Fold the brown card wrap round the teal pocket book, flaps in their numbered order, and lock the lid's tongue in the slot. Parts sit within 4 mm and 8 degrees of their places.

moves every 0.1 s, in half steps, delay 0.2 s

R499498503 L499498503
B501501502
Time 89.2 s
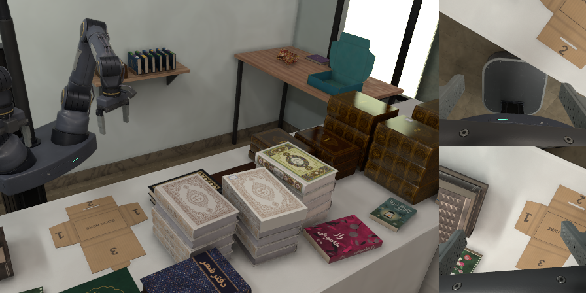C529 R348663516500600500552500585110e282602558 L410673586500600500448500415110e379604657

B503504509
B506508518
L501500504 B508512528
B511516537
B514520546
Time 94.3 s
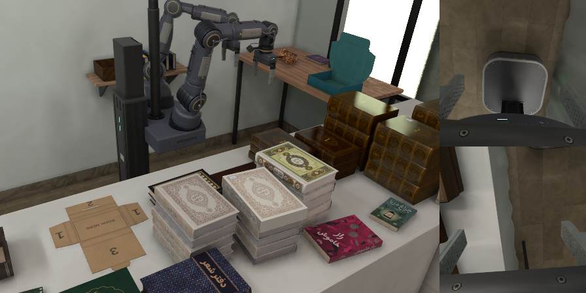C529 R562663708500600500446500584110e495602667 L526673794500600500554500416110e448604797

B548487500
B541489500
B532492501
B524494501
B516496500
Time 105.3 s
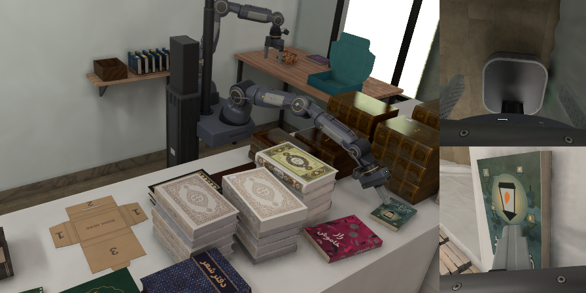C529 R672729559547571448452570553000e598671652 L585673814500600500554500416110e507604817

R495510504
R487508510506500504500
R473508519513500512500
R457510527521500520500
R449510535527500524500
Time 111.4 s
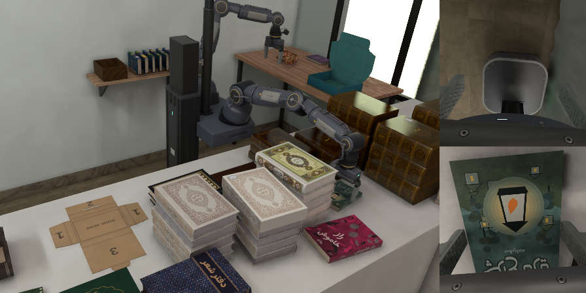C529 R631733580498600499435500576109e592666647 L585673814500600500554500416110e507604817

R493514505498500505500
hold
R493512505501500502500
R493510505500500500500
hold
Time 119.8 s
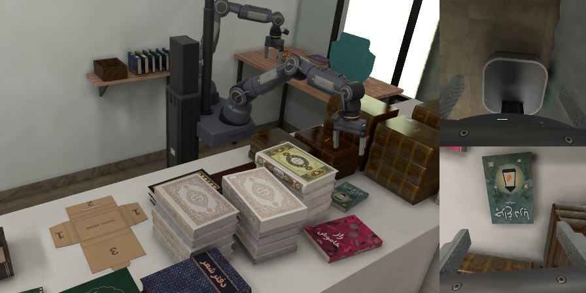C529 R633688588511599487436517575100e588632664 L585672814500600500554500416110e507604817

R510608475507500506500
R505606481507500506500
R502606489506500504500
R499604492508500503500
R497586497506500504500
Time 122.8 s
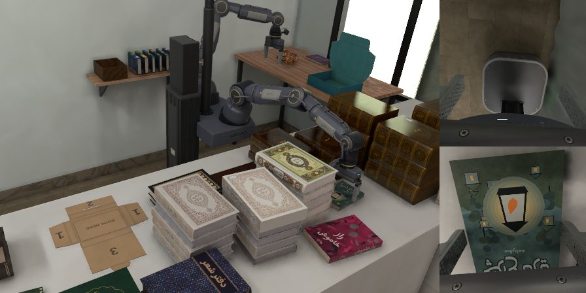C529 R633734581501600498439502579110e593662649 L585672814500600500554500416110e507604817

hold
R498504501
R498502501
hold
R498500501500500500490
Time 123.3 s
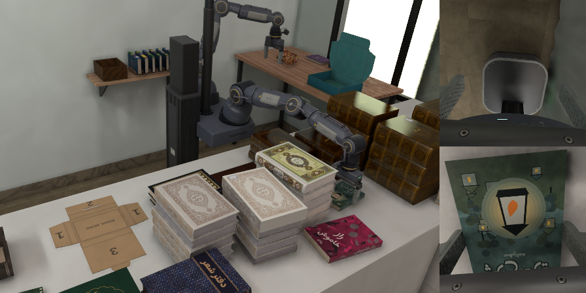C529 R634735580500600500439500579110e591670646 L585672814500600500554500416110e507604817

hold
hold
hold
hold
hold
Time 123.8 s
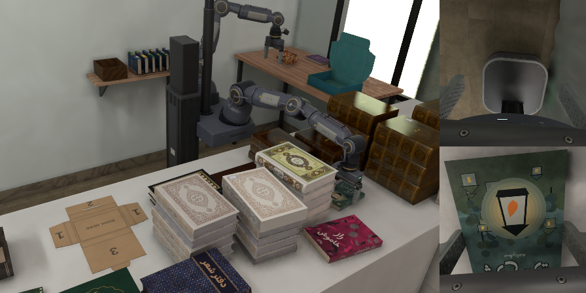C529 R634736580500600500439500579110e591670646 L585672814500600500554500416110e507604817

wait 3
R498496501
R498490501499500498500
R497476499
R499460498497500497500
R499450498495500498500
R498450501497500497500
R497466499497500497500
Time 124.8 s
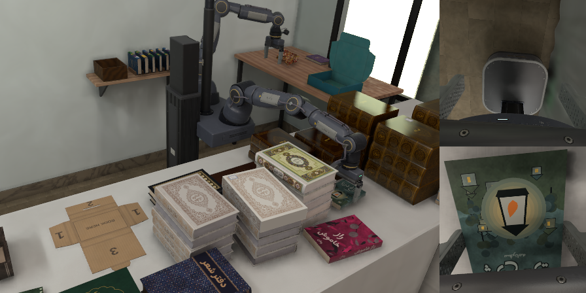C529 R634732580501600500439501579109e591668646 L585672814500600500554500416110e507604817

R497484499
hold
hold
R499480503499500498500
R501460502497500497500
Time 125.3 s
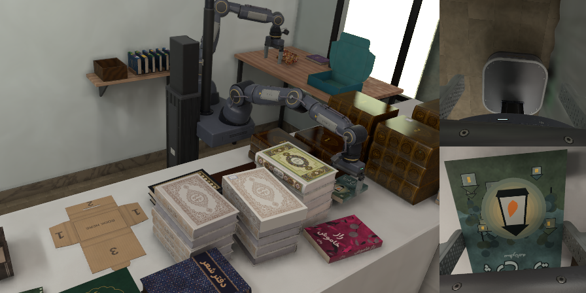C529 R634726579502600497439504579109e591662648 L585672814500600500554500416110e507604817

R503434503494500496500
R503420503493500494500
R505404502491500493500
R504394505491500493500
R499394515491500493500e496436538
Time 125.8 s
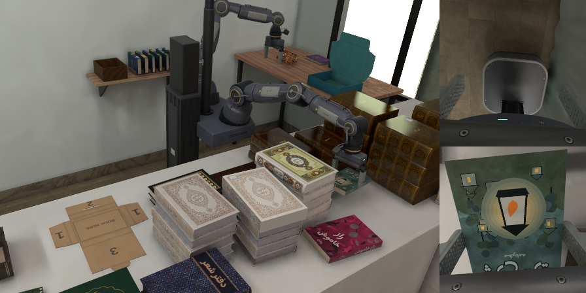C529 R635715580505600494439508579109e591655650 L585672814500600500554500416110e507604817

R491400527491500493500
R479416551
R465436571
R457460588503496501500
R452480592506492504500
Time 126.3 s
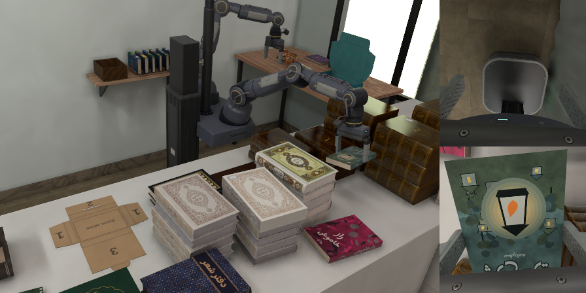C529 R635690585511598486440517578109e589636661 L585672814500600500554500416110e507604817

R449492595507488506500
R448496593507482506500
R449496595507480506500
R451496594507478506500
R451496594507478506500
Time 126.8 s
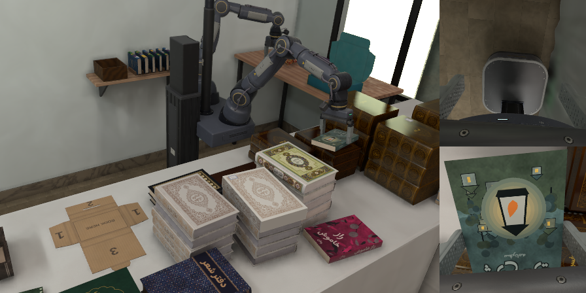C529 R623685609509599491433513573109e576613679 L585673814500600500554500416110e507604817

R449498595507478506500
R449496595505480507500
R449496595505480507500
R451496594505480507500
R450496597505478507500
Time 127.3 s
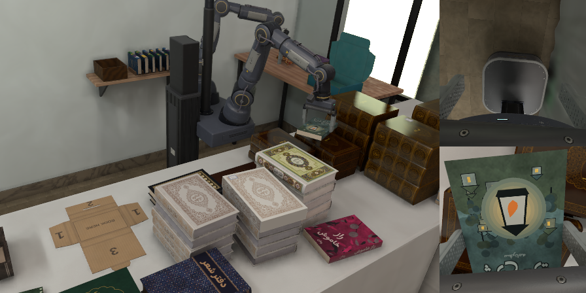C529 R611686633505600496420506559109e553602686 L585672814500600500554500416110e507604817

R451496594504478505500
R452496596503478503500
R460496597503480501500
R473496601501480502500
R489498603500480500500
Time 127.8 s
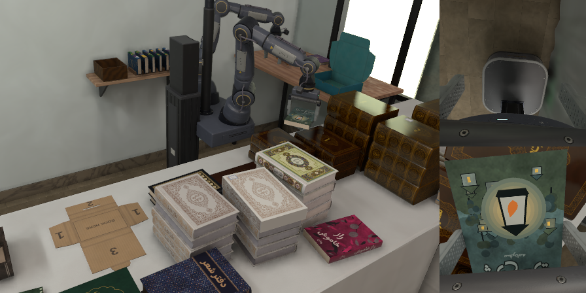C529 R599686657500600500410501543109e530601687 L585672814500600500554500416110e507604816

R502500604500478500500
R518500602502478499500
R532500599503478501500
R541502595503480501500
R547502593502480499500
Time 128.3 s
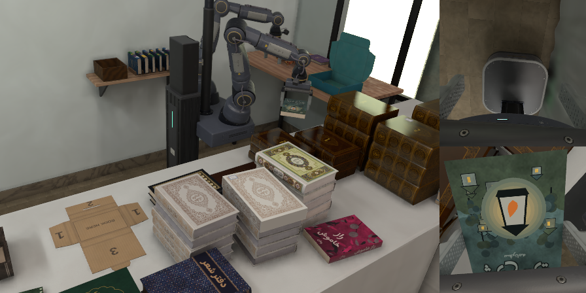C529 R597686683500600499403501525109e522603685 L585672814500600500554500416110e507604817

R544502586502482499500
R540500577500482500500
R531500559500486500500
R521498543501490497500
R509498522
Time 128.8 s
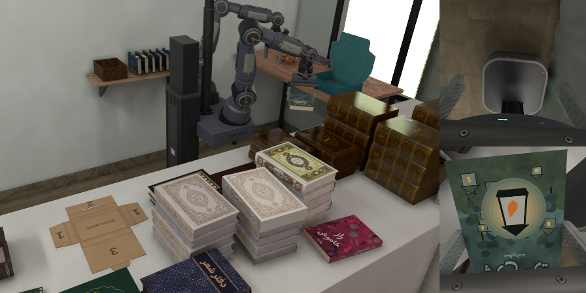C529 R608687706499600500400499507109e539602683 L585673814500600500554500416110e507604817

hold
R500496500500500500500
hold
hold
B495501497
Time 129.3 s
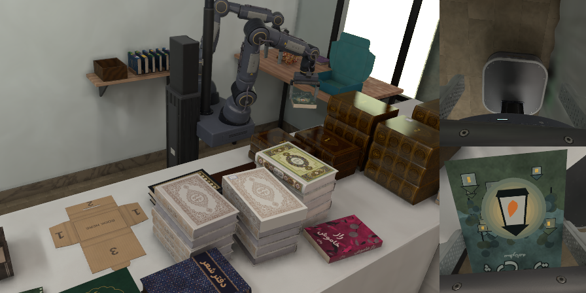C529 R611687712500600500400500503109e543602683 L585672814500600500554500416110e507604817

B486503492
B476505486
B466507481
B457509476
B449511471
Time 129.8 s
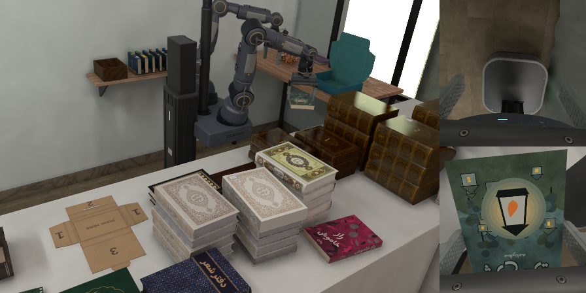C529 R606687708500600500400500505109e537602681 L582673811500600500553500415110e503604814

R496496501 B443513467
B438514464
B433515461
B431516459
B430516459
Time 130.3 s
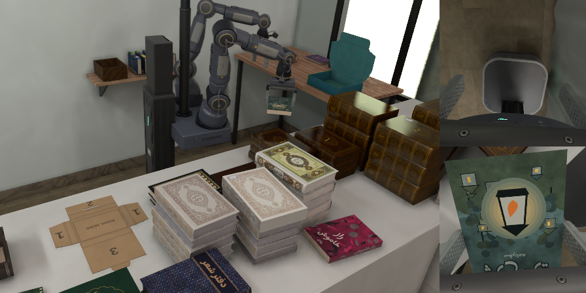C529 R576687688500600500401500515109e504602668 L562673792500600500543500410110e485604805

B430516460
B431516461
B438515464
B442513466
B448511470
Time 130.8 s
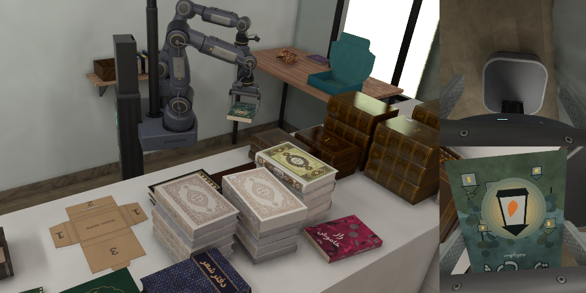C529 R531687665500600500404500530109e458602656 L533672771500600500530500405110e459604794

B455510474
B464508479
B474506484
B483503490
B493500495
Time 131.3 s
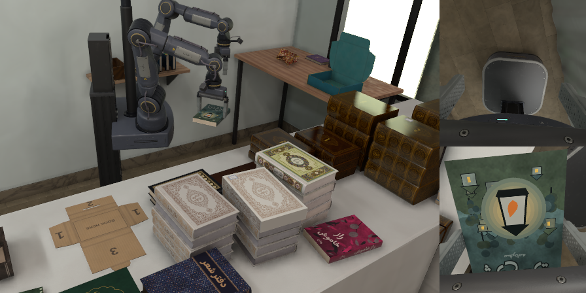C529 R498687654501600500408500539109e425602653 L511672759500600500520500402110e440604790

B495495494
B492487485
B485478473
B479469461
B473462452
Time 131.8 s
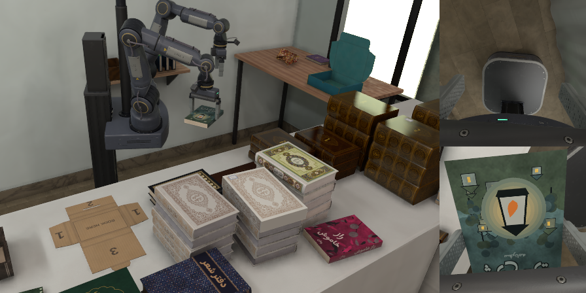C529 R491687649500600500410500543109e417602649 L508673753500600500516500401110e437604786

B467455443
B463450436
B460447432
B458444428
B457443427
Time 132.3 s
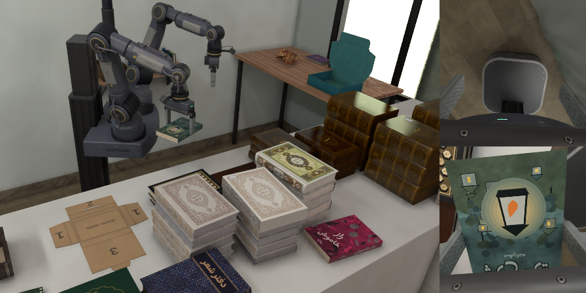C529 R464687612500600500418500558109e391602626 L499672712500600500499500400110e435604757

B458444427
B459446429
B460448432
B464452439
B469457446
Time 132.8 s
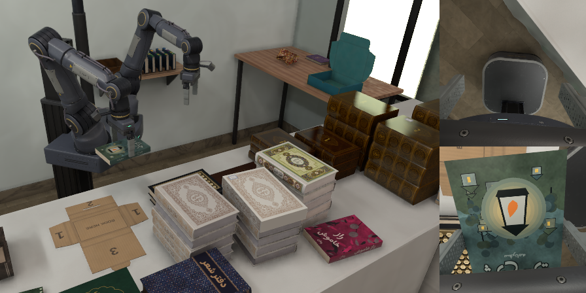C529 R415687568500600500436500577109e348602601 L474673655500600500473500404110e424604716

B475465455
B480472464
B486481475
B493490487
L501500504
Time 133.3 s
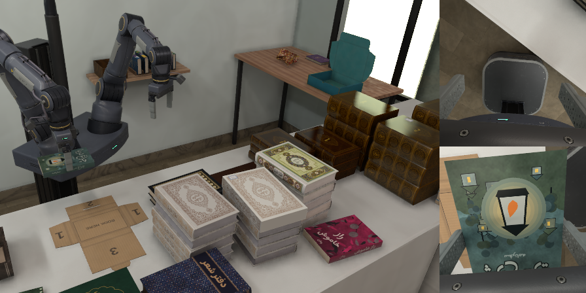C529 R374687546500600500451500587109e314602590 L447672621500600500456500410110e410604689

hold
hold
hold
hold
hold
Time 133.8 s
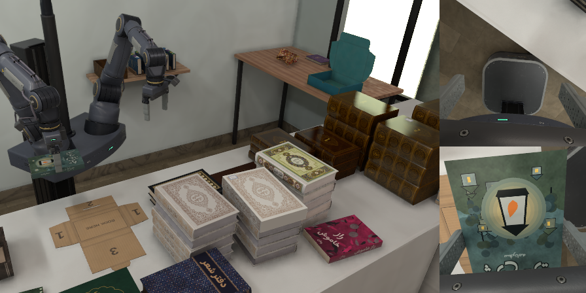C529 R369687544500600500453500588109e310602589 L444673618500600500454500411110e408604686

hold
L495506487500508500460
L489516472500518500460
L482526453500528500460
L480530443500534500500
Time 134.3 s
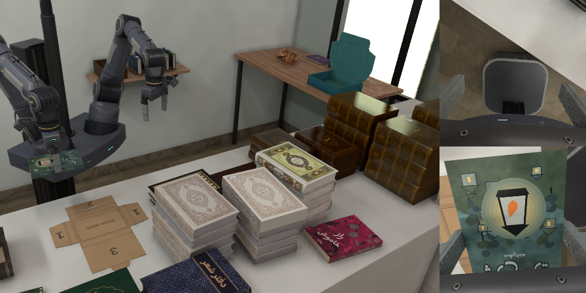C529 R368687544500600500453500588109e310602589 L443674616500600500450500413110e408604685

L478534438500536500460
L477534436498538501460
L477534436497538499472
L478532438497538499500
L477534436500538500500
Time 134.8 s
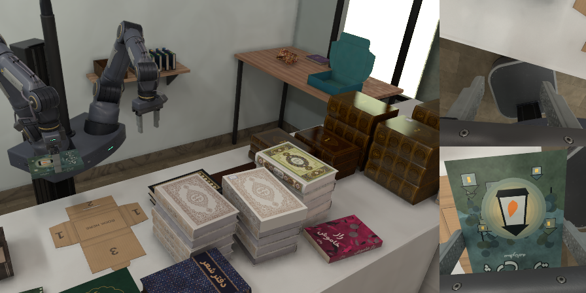C529 R368687544500600500453500588109e310602589 L438682600499600500426500433057e412608673

L477534436500538500500
L478536438500538500500
L479534440498536501500
L477534436498538501500
L477532436497538499500
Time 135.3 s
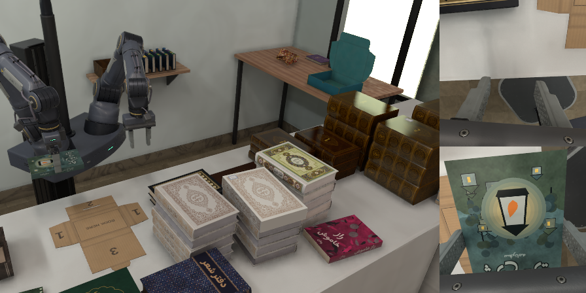C529 R368687544500600500453500588109e310602589 L433691583500600501408500461051e414616659

L478534438499538498500
L478536438500538500500
L481540439500538500500
L479542441498538501500
L479546446498536501500
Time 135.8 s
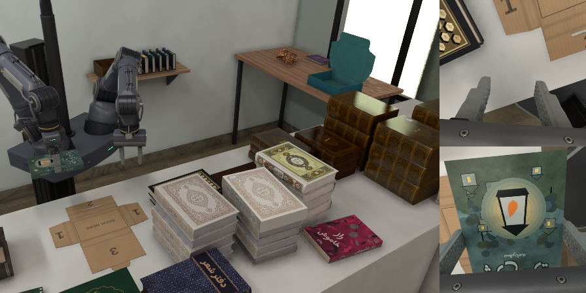C529 R368687544500600500453500588109e310602589 L428700568500600501400500491051e414627644

L480550448497536499500
L481556452497538499500
L483558457498538501500
L487562466500538500500
L487568473499538498500
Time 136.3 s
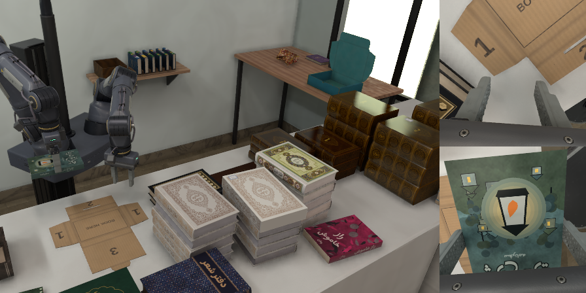C529 R368687544500600500453500588109e310602589 L422714552500600500404500528051e411642630

L487572477497538499500
L488570481498536501500
L492558486500530500500
L494542490500522500500
L496530495
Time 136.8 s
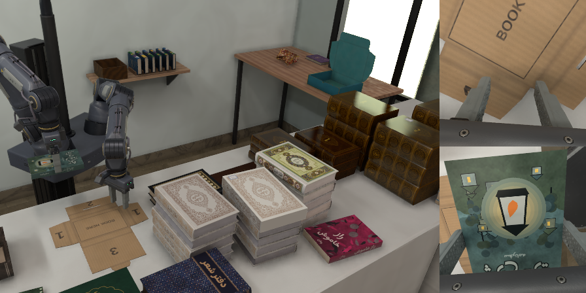C529 R368687544500600500453500588109e310602589 L419732545500600500418499558051e409657622

L498520501
L500512504
L497506508
L488506518500500500500
L478506532
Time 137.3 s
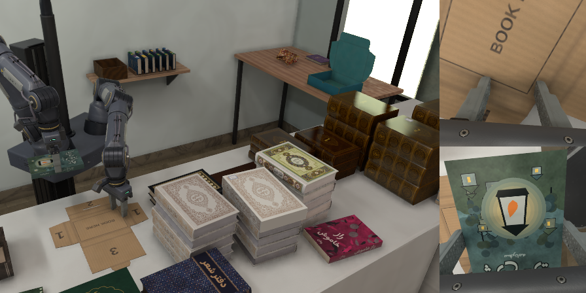C529 R368687544500600500453500588109e310602589 L419738544500600500423500563051e408663620

L471506541
L471506541
L478506532
L486506520
L494500511
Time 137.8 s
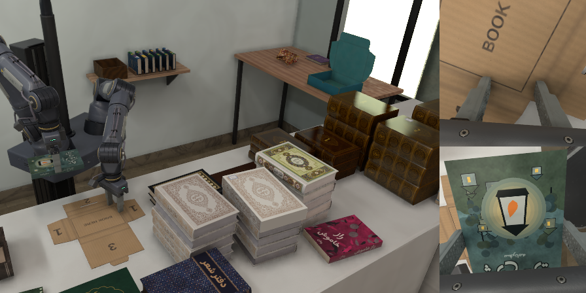C529 R368687544500600500453500588109e310602589 L413738551500600500423500564050e410653624

L497494508
L498492505
hold
hold
hold
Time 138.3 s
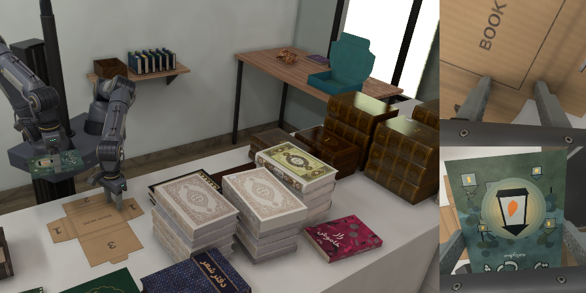C529 R368687544500600500453500588109e310602589 L412737552500600500423500563051e411650626

hold
hold
hold
L500496504
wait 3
R518512495 L509488507501498497460
R536530488500498500500 L520478514503498497460
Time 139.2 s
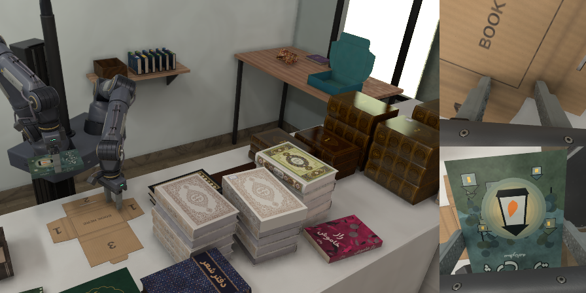C529 R368687544500600500453500588109e310602589 L412737553500600500423500563051e411649626

R558548478500496500500 L541474516505496496460
R571560472500496500500 L557476514507492495500
R576566470500496500500 L568482508507492495500
R577568472 L571490505509492495460
R573570474497496499500 L571494505508492493500
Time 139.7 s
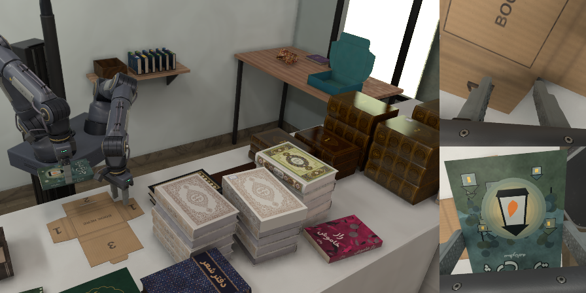C529 R379697539500600500451500587109e320603578 L420732555503600503421500561041e412648627

R570574475497496499500 L566494504508492493500
R557582482499496498500 L553494503507494495500
R548588490499496498500 L539496502505496496500
R528576500 L520498503
R513556506500498500500
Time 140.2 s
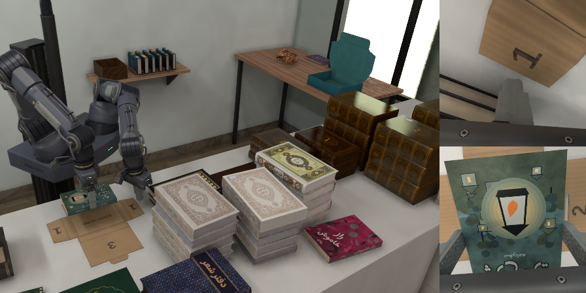C529 R398717532500600500448500586109e341612561 L437731555507599511417500555000e414658624

R502530506 L500498504
hold
hold
hold
hold
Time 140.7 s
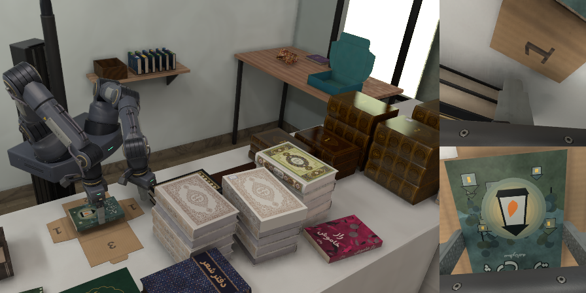C529 R402730532500600500447500585109e349618555 L440730555508599512416500555000e414660623

R501506502
R501516502
R499518503
R499516503498500501510
R499510503
R499504503
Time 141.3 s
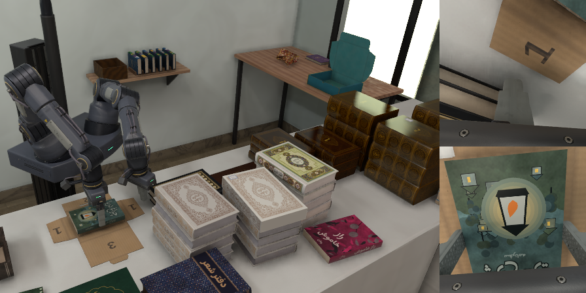C529 R402733532500600500447500585109e350619554 L440731555508599512416500555000e414660623

hold
hold
hold
R501496502
R501494502
R501492502
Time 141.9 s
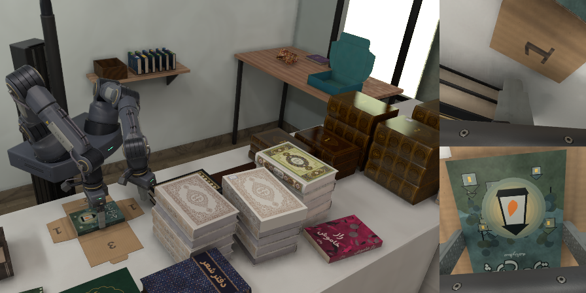C529 R402735532500600500447500585110e351619554 L440730555508599512416500555000e414660623

R499490503
R499488503
R499488503
R499488503
R499488503
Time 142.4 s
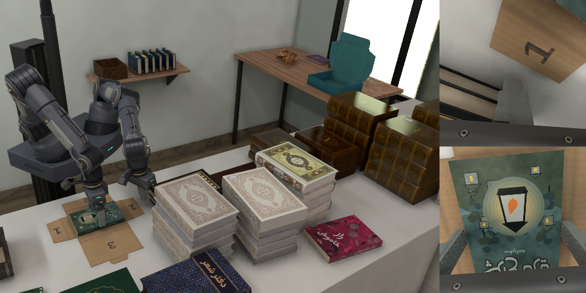C529 R402733532500600500447500585110e351619554 L440731555508599512416500555000e414660623

R499484503
R499484503
R499488503
hold
hold
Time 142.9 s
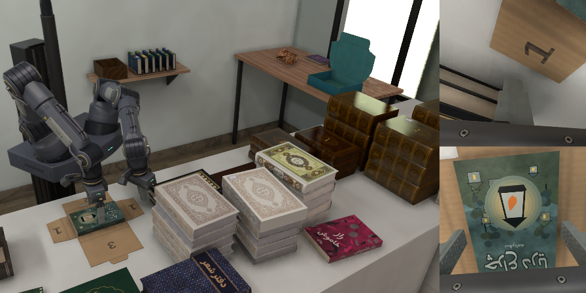C529 R402730532500600500447500585110e349617555 L440730555508599512416500555000e414660623

hold
R486498486498494501491
R470496467496486501500
R453498445495478504500 L499502503
R443502436494472507500 L499506503
R438508430492470507500 L499510503
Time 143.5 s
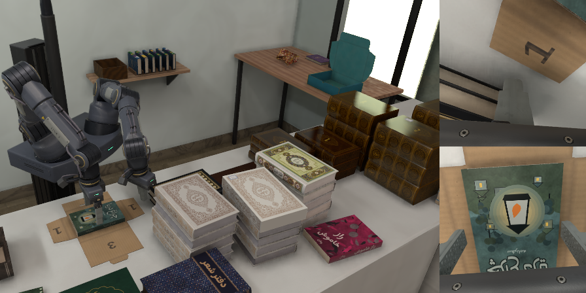C529 R399729529499600499443501582107e347617555 L440731555508599512416500555000e414660623

R438512428491470505500 L499510503
R439514431491470505500 L499510503
R439514431492472507500 L499510503
R450512442494476507500 L499508503
R465510460495482504500 L499506503
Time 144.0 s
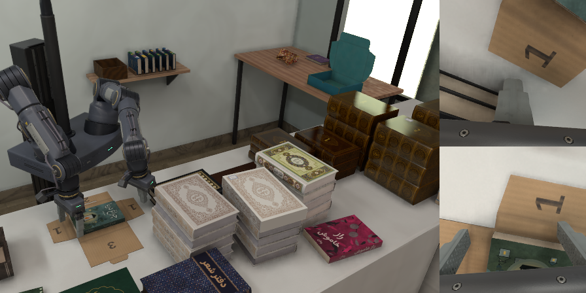C529 R384732511495600492424502565101e342619551 L440733555508599512416500555000e414662623

R482512481 L499510503
R494514496 L499514503
R501516502 L499516503
R501514504 L499514503
hold
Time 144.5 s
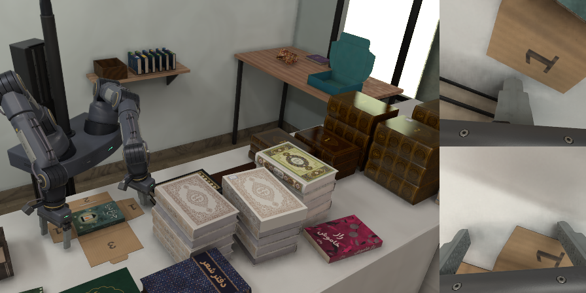C529 R376736502493599488416501554101e340622548 L440736555508599512416500555000e414663623

hold
hold
R507498506 L491502499
R510498509 L488500496
R510496509 L485498495
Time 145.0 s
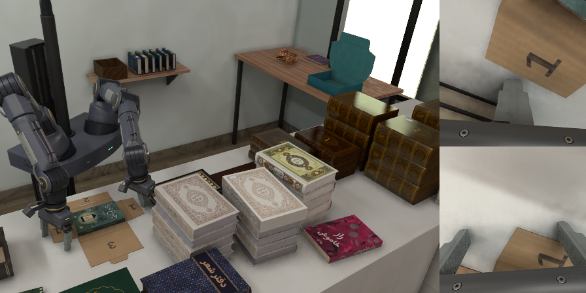C529 R376738502493599488416501554101e341623547 L440738555508599512416500555000e414664622

R504492505 L490496497
R501490504 L494494500
R501490502 L496492501
R496494500 L500492504
R493498498 L505496507
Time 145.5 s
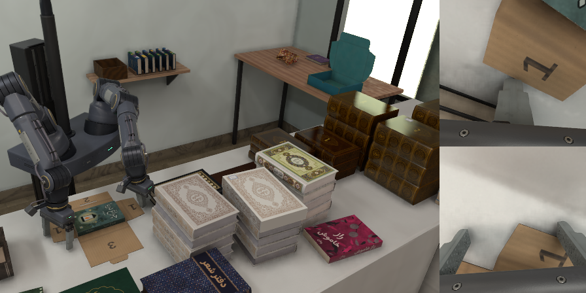C529 R377737502493599488416501554101e341623547 L439737554508599512416500555000e413665622

R493502498 L505502507498498501500
R498506501 L501506504
R504504505 L496504500
R507500508 L490500497498500501500
R507494506509500495500 L490498497490500506500
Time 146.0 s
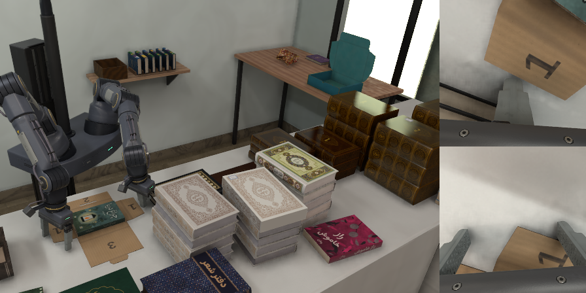C529 R377738502493599488416501554101e341623547 L439738555508599512416500554000e414664622

R504492505519500488500 L493494498482500514500
R504484505525500482500 L491484499474500516500
R507476506525500482500 L489476498472500517500
R510468509523500482500 L485468495474500516500
R513466510524502484500 L484464493475502518500
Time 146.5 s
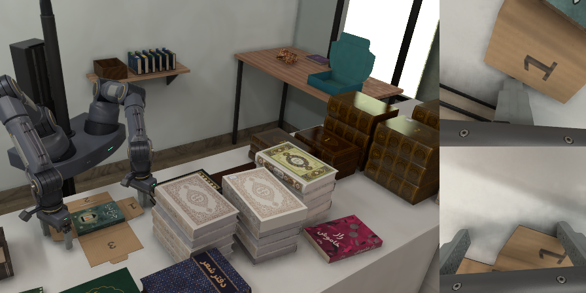C529 R378736503501600501416501554101e337625545 L439736554500600499416501554000e419657627

R518464514517502489500 L479462489474502516500
R524462517510500492500 L476462488474500516500
R530460523504490494500 L471464486480500514500
R534464527505482496500 L467468483485500510500
R539472530504478499500 L464474480490500506500e502496506
